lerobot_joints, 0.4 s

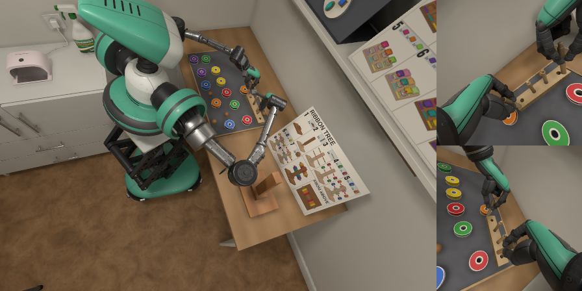R joints 9 79 9 117 88 -63 4, 478 -323 929, -4 12 -99, 92 38 1, 2, tips 16 38 124, 23 52 125, 7 58 126, -10 40 59, -21 40 53. L joints 94 4 -85 78 60 -61 47, 547 -184 909, -3 -9 -99, -83 55 -2, 2, tips 15 -37 124, 23 -51 125, 7 -57 126, -10 -41 59, -21 -40 53. Torso joints 199. Base. Camera -204 -554 1783, 38 23 -90, 72 -68 13
{"right_j1.pos": 8.6, "right_j2.pos": 78.8, "right_j3.pos": 8.9, "right_j4.pos": 116.6, "right_j5.pos": 87.9, "right_j6.pos": -63.4, "right_j7.pos": 4.2, "right_grip.pos": 3, "right_thumb_x.pos": 15.9, "right_thumb_y.pos": 37.6, "right_thumb_z.pos": 123.9, "right_index_x.pos": 23.0, "right_index_y.pos": 51.9, "right_index_z.pos": 124.9, "right_middle_x.pos": 6.7, "right_middle_y.pos": 58.3, "right_middle_z.pos": 125.7, "right_ring_x.pos": -9.7, "right_ring_y.pos": 39.8, "right_ring_z.pos": 58.8, "right_little_x.pos": -21.4, "right_little_y.pos": 40.0, "right_little_z.pos": 53.3, "left_j1.pos": 94.4, "left_j2.pos": 3.8, "left_j3.pos": -85.1, "left_j4.pos": 77.9, "left_j5.pos": 60.5, "left_j6.pos": -61.1, "left_j7.pos": 47.1, "left_grip.pos": 2, "left_thumb_x.pos": 15.3, "left_thumb_y.pos": -36.7, "left_thumb_z.pos": 124.0, "left_index_x.pos": 23.5, "left_index_y.pos": -51.0, "left_index_z.pos": 125.3, "left_middle_x.pos": 6.8, "left_middle_y.pos": -57.0, "left_middle_z.pos": 125.6, "left_ring_x.pos": -9.6, "left_ring_y.pos": -40.5, "left_ring_z.pos": 58.6, "left_little_x.pos": -21.3, "left_little_y.pos": -40.2, "left_little_z.pos": 53.3, "t1.pos": 198.9, "forward.pos": 0.0, "left.pos": 0.0, "turn_left.pos": 0.0}

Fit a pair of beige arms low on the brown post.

{"right_j1.pos": 4.3, "right_j2.pos": 70.5, "right_j3.pos": 24.6, "right_j4.pos": 121.4, "right_j5.pos": 96.5, "right_j6.pos": -73.7, "right_j7.pos": 16.0, "right_grip.pos": 0, "right_thumb_x.pos": 15.8, "right_thumb_y.pos": 47.7, "right_thumb_z.pos": 120.9, "right_index_x.pos": 23.1, "right_index_y.pos": 48.7, "right_index_z.pos": 123.8, "right_middle_x.pos": 5.7, "right_middle_y.pos": 51.3, "right_middle_z.pos": 121.7, "right_ring_x.pos": -9.7, "right_ring_y.pos": 40.8, "right_ring_z.pos": 56.8, "right_little_x.pos": -21.4, "right_little_y.pos": 41.0, "right_little_z.pos": 51.3, "left_j1.pos": 88.7, "left_j2.pos": 22.7, "left_j3.pos": -80.2, "left_j4.pos": 98.9, "left_j5.pos": 60.5, "left_j6.pos": -56.9, "left_j7.pos": 58.5, "left_grip.pos": 0, "left_thumb_x.pos": 16.3, "left_thumb_y.pos": -46.4, "left_thumb_z.pos": 121.1, "left_index_x.pos": 22.6, "left_index_y.pos": -49.0, "left_index_z.pos": 124.3, "left_middle_x.pos": 5.8, "left_middle_y.pos": -50.0, "left_middle_z.pos": 122.6, "left_ring_x.pos": -10.6, "left_ring_y.pos": -42.3, "left_ring_z.pos": 56.1, "left_little_x.pos": -21.3, "left_little_y.pos": -41.2, "left_little_z.pos": 51.3, "t1.pos": 199.2, "forward.pos": 0.0, "left.pos": 0.0, "turn_left.pos": 0.0}
